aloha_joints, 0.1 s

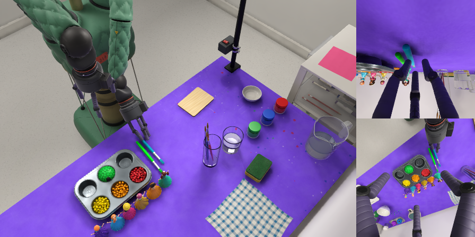R joints 2 14 25 77 -22 65 8, 552 -261 1090, 0 0 -100, 0 100 0, 102. L joints -29 46 66 49 -119 34 159, 580 -140 781, 68 -8 -73, -26 90 -35, 29. Torso joints 255. Camera 1175 -476 1860, -43 37 -82, 68 73 -2
[-0.506, 0.810, 1.158, 0.862, -2.084, 0.585, 2.776, 0.29, 0.029, 0.238, 0.440, 1.343, -0.386, 1.139, 0.138, 1.00, 0.255]

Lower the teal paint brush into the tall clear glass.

[-0.509, 0.808, 1.159, 0.868, -2.079, 0.586, 2.773, 0.29, 0.029, 0.238, 0.440, 1.343, -0.387, 1.139, 0.138, 1.00, 0.255]
